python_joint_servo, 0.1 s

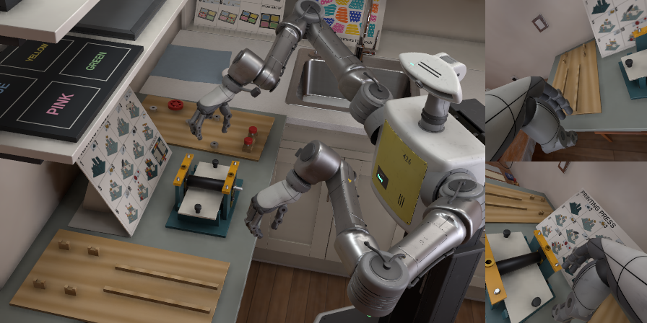R joints 98 102 -95 137 70 -56 62, 544 -364 194, 0 0 -100, 100 5 0, 67, tips 12 10 134, 26 92 136, 7 93 135, -11 44 71. L joints 82 50 -63 140 62 -101 101, 526 57 183, 0 -1 -100, -100 3 0, 30, tips 15 -28 134, 25 -74 135, 7 -73 135, -11 -74 131. Torso joints 727. Base. Camera 1001 1096 1235, -29 -75 -60, -95 32 6
right.servo_j([1.717, 1.773, -1.662, 2.391, 1.227, -0.984, 1.086])
right.gripper.move(0.067)
right.move_thumb(0.012, 0.010, 0.134)
right.move_index(0.026, 0.092, 0.136)
right.move_middle(0.007, 0.093, 0.135)
right.move_ring(-0.011, 0.044, 0.071)
left.servo_j([1.440, 0.869, -1.105, 2.437, 1.076, -1.766, 1.760])
left.gripper.move(0.030)
left.move_thumb(0.015, -0.028, 0.134)
left.move_index(0.025, -0.074, 0.135)
left.move_middle(0.007, -0.073, 0.135)
left.move_ring(-0.011, -0.074, 0.131)
torso.move(0.727)
base.move(0.000, 0.000, 0.000)

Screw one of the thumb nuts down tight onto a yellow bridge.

right.servo_j([1.670, 1.869, -1.675, 2.379, 1.257, -0.900, 0.937])
right.gripper.move(0.049)
right.move_thumb(0.014, 0.020, 0.134)
right.move_index(0.026, 0.082, 0.136)
right.move_middle(0.007, 0.083, 0.135)
right.move_ring(-0.010, 0.044, 0.071)
left.servo_j([1.439, 0.869, -1.106, 2.436, 1.076, -1.766, 1.759])
left.gripper.move(0.029)
base.move(0.000, 0.000, 0.001)
